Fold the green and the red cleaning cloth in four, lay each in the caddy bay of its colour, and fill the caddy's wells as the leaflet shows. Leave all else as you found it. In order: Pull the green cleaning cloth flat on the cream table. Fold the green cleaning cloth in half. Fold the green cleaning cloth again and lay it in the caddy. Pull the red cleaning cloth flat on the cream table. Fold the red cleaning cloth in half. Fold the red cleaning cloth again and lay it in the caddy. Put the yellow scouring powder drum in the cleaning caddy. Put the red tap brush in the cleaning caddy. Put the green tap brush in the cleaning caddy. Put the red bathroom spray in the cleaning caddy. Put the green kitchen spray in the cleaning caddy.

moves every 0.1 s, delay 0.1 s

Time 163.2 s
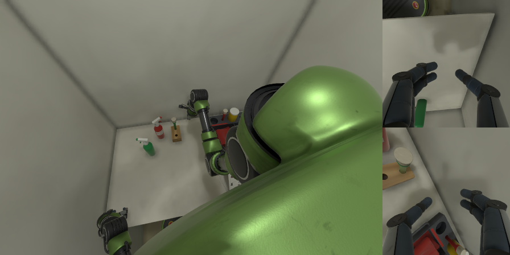C557 R495684402484577562522442578054t500464646i512535646m488535647e529654300 L401723255490595530401490496034t500526646i512475646m488475647e475647173 E462557

R457503492472539505500
R458504493469539505500
R458504493468537506500
R460505493467536508500
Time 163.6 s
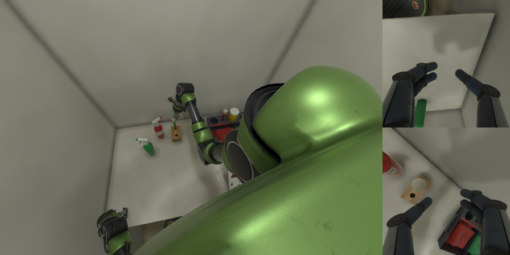C557 R480686399504595532564473572054t500464646i512535646m488535647e520647315 L401723255490595530401490496034t500526646i512475646m488475647e475647173 E462557

R463508493468533509500
R473515494476524507500
R484521496485515505500
R494518498
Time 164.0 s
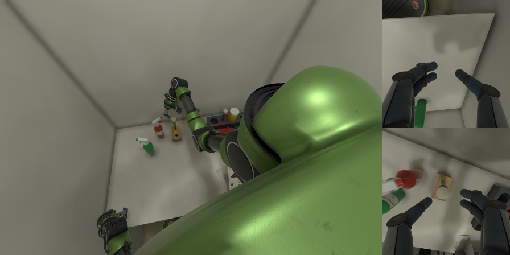C558 R470690396502600503584497554054t500464646i512535646m488535647e516642323 L401723255490595530401490496034t500526646i512475646m488475647e475647173 E462557

hold
hold
hold
hold
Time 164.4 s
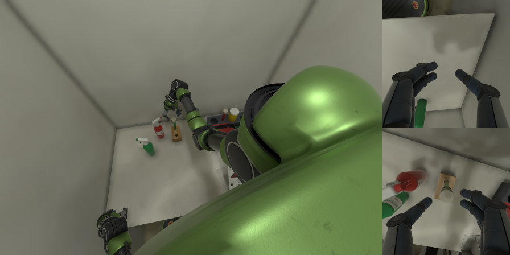C557 R469693396500600500586500551054t500464646i512535646m488535647e516641325 L401723255490595531401490496034t500526646i512475646m488475647e475647173 E462557

hold
hold
R501500499
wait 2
R501512497t500503499i500498500m500498499
R502524495t500512498i500492499m500491499
R502533494t500504500i500497500m500497500
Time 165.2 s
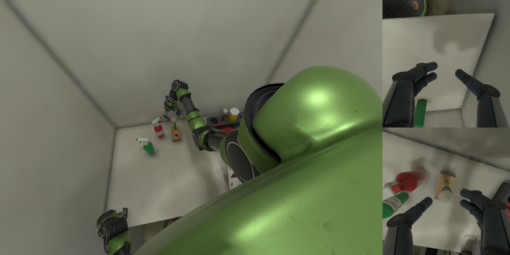C557 R469695396500600500586500551051t500466645i512534646m488533646e516641325 L401723255490595531401490496034t500526646i512475646m488475647e475647173 E462557

R501531496t500512497i500490498m500490498
R501520498t500496501i500501501m500502501
R500510499m500503501
Rm500505501
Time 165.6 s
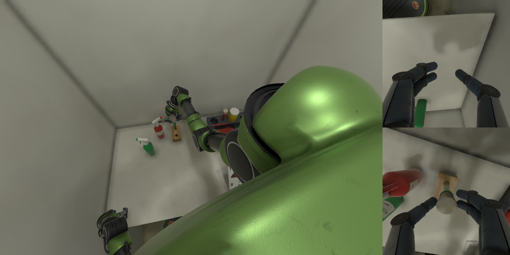C558 R469705395500600500586500551043t500470645i512530647m488529647e516641324 L401723255490595530401490496034t500526646i512475646m488475647e475647173 E462557

Ri500502500
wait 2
Rt500505500i500495500m500495500
hold
Rt500505500i500495500m500495500
